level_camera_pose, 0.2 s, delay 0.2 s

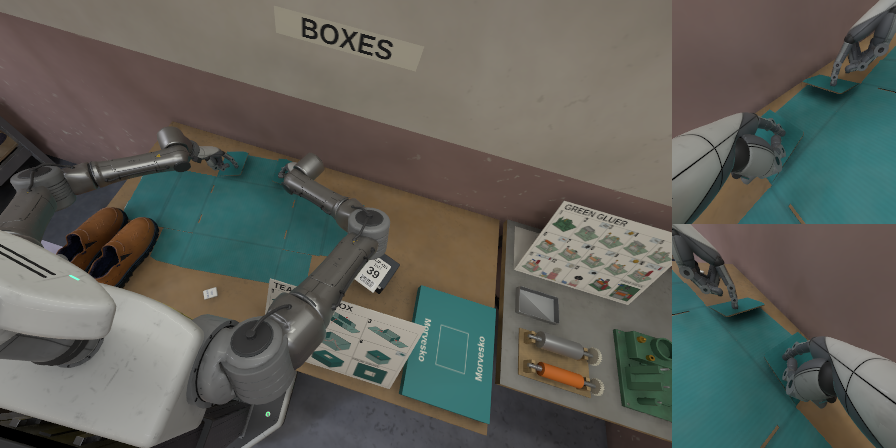R -97 1013 664, -21 96 -21, -23 16 96, 0, tips 27 85 102, 32 119 131, 5 43 71, -11 41 64. L -356 1012 707, 13 96 -26, -53 -16 -83, 0, tips 27 -84 103, 31 -119 131, 6 -43 69, -11 -41 64. Base. Camera 1062, 8 89 45, 100 -9 0
R476753416479596479477516596000t500500500i500500500m500500500r500500500 L411753427513596474447484417000t500500500i500500500m500500500r500500500 B500500500

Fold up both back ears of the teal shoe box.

R485737414481596478477517596000i500499500m500500499r501500500 L402737428511596474447483417000t500501500i499501501m501499500
